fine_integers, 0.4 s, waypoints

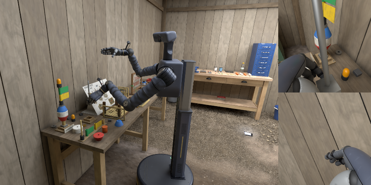R 554 -118 1338, 46 83 -31, 86 -33 39, 96, tips 15 -12 123, 21 106 124, 4 106 125, -13 107 122, -28 104 102. L 680 23 937, 52 -26 -81, -45 -89 0, 21, tips 21 -22 124, 14 -70 125, 6 -45 62, -10 -43 56, -22 -42 51. Base. Camera 168 1302 1428, 7 -95 -29, -100 -8 2
55365,-11839,133834,-16777,-15423,-15750,9600,1493,-1202,12307,2112,10564,12424,394,10632,12533,-1255,10667,12163,-2815,10435,10223,67985,2317,93680,27841,-6631,8992,2061,2064,-2212,12436,1406,-7007,12517,619,-4540,6224,-973,-4267,5572,-2186,-4175,5081,0,0,0

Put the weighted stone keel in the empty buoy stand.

55334,-11841,133855,-16770,-15425,-15750,9600,1492,-1200,12307,2112,10562,12425,393,10631,12533,-1256,10666,12164,-2815,10434,10224,69262,3000,86215,28541,-4925,9205,580,1828,-5414,11336,1903,-4031,11419,621,-4543,6217,-982,-4287,5546,-2152,-4175,5080,1,0,-1
